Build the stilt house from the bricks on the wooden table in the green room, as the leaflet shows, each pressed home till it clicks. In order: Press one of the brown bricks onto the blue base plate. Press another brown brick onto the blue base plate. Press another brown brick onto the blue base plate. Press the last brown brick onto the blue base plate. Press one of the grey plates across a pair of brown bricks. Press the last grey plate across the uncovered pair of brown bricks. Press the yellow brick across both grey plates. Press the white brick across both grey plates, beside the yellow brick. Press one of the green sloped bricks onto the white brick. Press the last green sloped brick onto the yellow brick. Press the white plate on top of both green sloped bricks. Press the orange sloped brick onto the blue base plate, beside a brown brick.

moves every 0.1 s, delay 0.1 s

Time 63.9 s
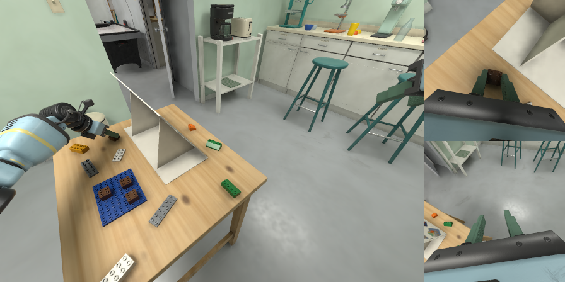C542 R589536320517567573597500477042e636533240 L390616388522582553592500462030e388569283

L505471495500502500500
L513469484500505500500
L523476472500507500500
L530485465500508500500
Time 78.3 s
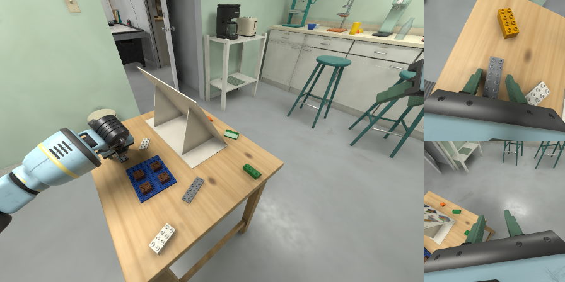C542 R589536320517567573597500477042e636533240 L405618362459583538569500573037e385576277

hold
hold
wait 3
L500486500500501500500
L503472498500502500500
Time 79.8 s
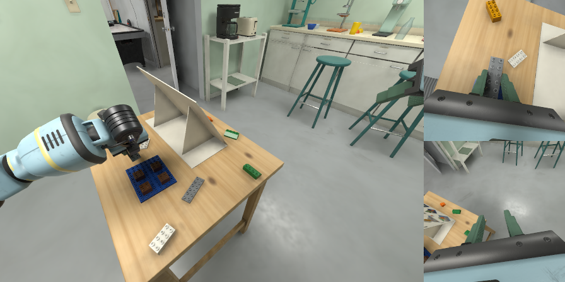C542 R589536320517567573597500477042e636533240 L429602350463583542575500566031e386565282

L542503479499504500500e516483516
L540506480499504500500e519488515
L531513484e517496511
L521517489500502499500e514498508
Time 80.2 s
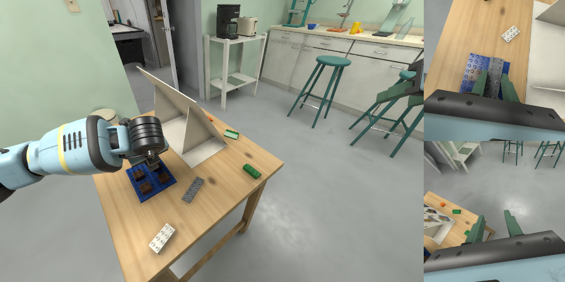C542 R589536320517567573597500477042e636533240 L447603341465583544579500561031e393559289

L511512495e506497504
hold
hold
hold
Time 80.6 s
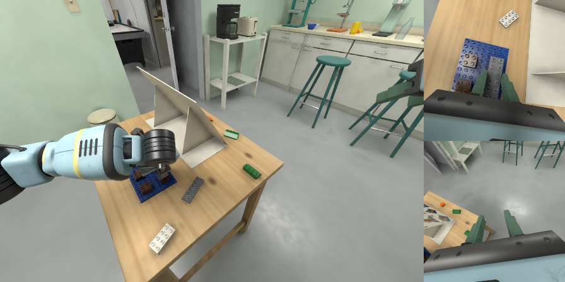C542 R589536320517566573597500477042e636533240 L453608337467583545580499560031e397558291

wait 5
L500503501500500501500
L500505501
L501505500
L500504500
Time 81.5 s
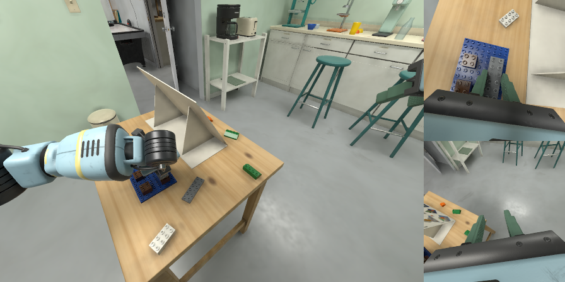C542 R589536320517567573597500477042e636533240 L453610338466583545580500560031e397559291

L500504500
L500504500
L500507500
L500511500
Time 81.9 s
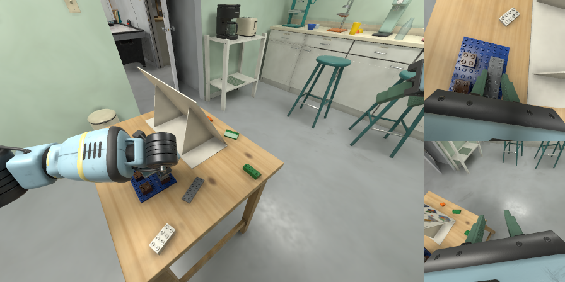C542 R589536320517566573597500477042e636533240 L453611338466583545580500560031e397560291

L500514500
L500517500
L500516500
hold
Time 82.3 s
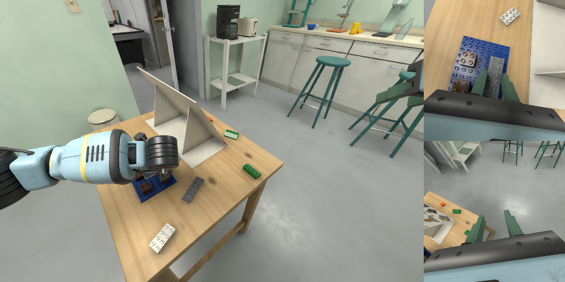C542 R589536320517566573597500477042e636533241 L453612338465582546580500560031e398561292

L500513500
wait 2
L500508500
L500503500498501499511
L500502500
hold
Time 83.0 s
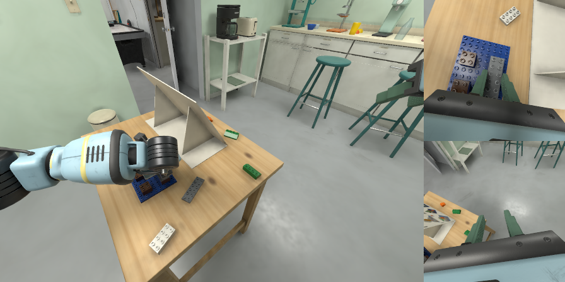C542 R589536320517567573597500477042e636533240 L454613338466582545580500560040e398561291

hold
hold
hold
L502487501500503500500
